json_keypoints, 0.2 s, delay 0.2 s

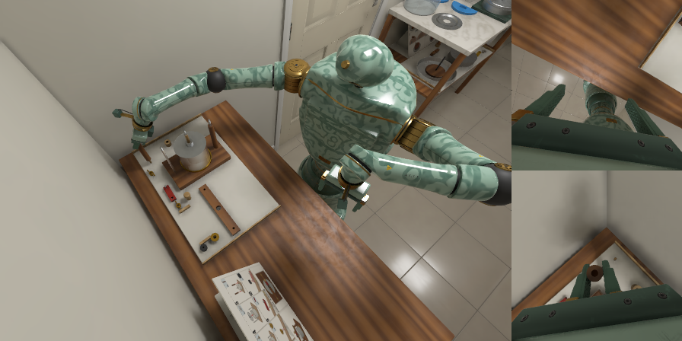R 637 -612 165, 37 -36 -86, -70 -71 0, 21. L 399 139 247, -1 0 -100, 1 -100 0, 110. Base. Camera 808 150 1004, -38 -32 -87, -62 79 -2
{"right": {"points": [592.5, -568.8, 267.5, 651.1, -597.6, 164.8, 622.3, -627.0, 164.8]}, "left": {"points": [400.5, 138.6, 367.2, 400.1, 74.0, 247.0, 398.9, 204.0, 247.4]}, "base": [0.0, 0.0, 0.000]}

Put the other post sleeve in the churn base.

{"right": {"points": [585.9, -553.2, 359.9, 639.9, -585.4, 257.2, 627.0, -600.7, 257.1]}, "left": {"points": [400.4, 138.9, 367.2, 400.1, 74.3, 247.0, 398.9, 204.3, 247.4]}, "base": [0.0, -0.1, 0.001]}
